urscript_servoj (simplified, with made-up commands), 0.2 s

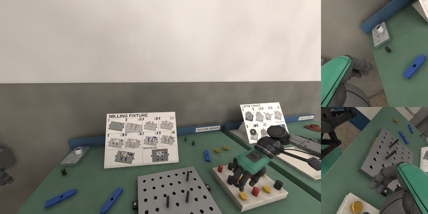R joints 64 86 -63 96 125 -85 -88, 385 -380 105, -1 1 -100, -8 100 1, 42, tips 15 19 124, 23 75 125, 7 75 125, -10 40 66, -21 39 60. L joints 119 111 -102 130 72 -70 32, 387 420 179, 1 -1 -100, -99 -17 -1, 96, tips 15 12 123, 21 -106 124, 4 -106 125, -13 -107 122, -28 -104 102. Torso joints 274. Base. Head -8 13. Camera 136 -12 512, 94 -13 -31, -13 -99 1
right: servoj([1.1234, 1.4999, -1.1009, 1.6753, 2.1850, -1.4779, -1.5376])
right: rq_move(145)
right: set_thumb([0.015, 0.019, 0.124])
right: set_index([0.023, 0.075, 0.125])
right: set_middle([0.007, 0.075, 0.125])
right: set_ring([-0.010, 0.040, 0.066])
right: set_little([-0.021, 0.039, 0.060])
left: servoj([2.0832, 1.9291, -1.7843, 2.2748, 1.2554, -1.2295, 0.5510])
left: rq_move(0)
left: set_thumb([0.015, 0.012, 0.123])
left: set_index([0.021, -0.106, 0.124])
left: set_middle([0.004, -0.106, 0.125])
left: set_ring([-0.013, -0.107, 0.122])
left: set_little([-0.028, -0.104, 0.102])
set_torso([0.274])
set_base([0.000, 0.000, 0.0000])
set_head([-0.1331, 0.2276])

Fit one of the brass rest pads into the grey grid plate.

right: servoj([1.0805, 1.4848, -1.1243, 1.6624, 2.1628, -1.4284, -1.5804])
right: rq_move(144)
right: set_thumb([0.015, 0.018, 0.124])
right: set_ring([-0.010, 0.041, 0.066])
right: set_little([-0.021, 0.039, 0.059])
left: servoj([2.0792, 1.9422, -1.7794, 2.2748, 1.2588, -1.2312, 0.5364])
